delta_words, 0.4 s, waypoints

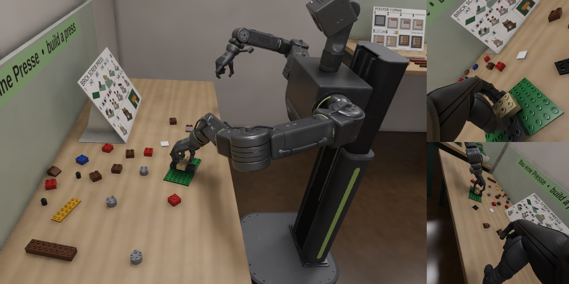R 92 535 1328, 3 100 -4, -77 0 -63, 35, tips 13 6 97, 13 70 93, 5 36 63, -8 34 55, -18 32 50. L -59 693 889, -1 100 -2, 97 0 -23, 30, tips 12 -17 104, 20 -60 105, 6 -60 105, -9 -36 47, -19 -35 43. Base. Camera 737, 4 56 83, 100 -8 0

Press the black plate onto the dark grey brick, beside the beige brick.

R left 40 down 40 near 103 tipnear 7 ccw 1 tipright 5 close 6t500505495i500497498m500500499r500500500l500500499 L right 1 up 10 near 2 open 9t500504500i500495500m500495500r500502505l500501505 B500500500
